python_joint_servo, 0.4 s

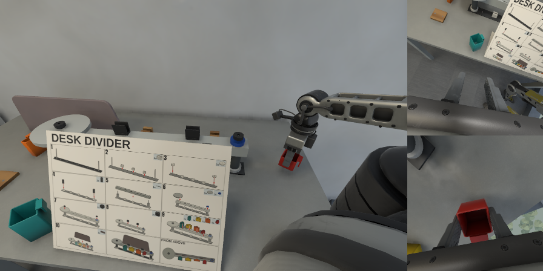R joints 88 110 -105 105 -94 73 -17, 240 -552 822, 0 0 -100, 21 -98 0, 49. L joints 119 91 -92 126 -73 76 -2, 377 293 1064, 44 -37 -82, -65 -76 0, 38. Torso joints 364. Base. Head -40 38. Camera 106 -56 1250, 60 -51 -62, -64 -76 0
right.servo_j([1.537, 1.917, -1.841, 1.825, -1.636, 1.276, -0.299])
right.gripper.move(0.049)
left.servo_j([2.075, 1.581, -1.614, 2.198, -1.272, 1.331, -0.030])
left.gripper.move(0.038)
torso.move(0.364)
base.move(0.000, 0.000, 0.000)
head.move(-0.700, 0.664)

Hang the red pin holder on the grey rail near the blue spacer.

right.servo_j([1.546, 1.906, -1.707, 1.884, -1.612, 1.414, -0.478])
right.gripper.move(0.045)
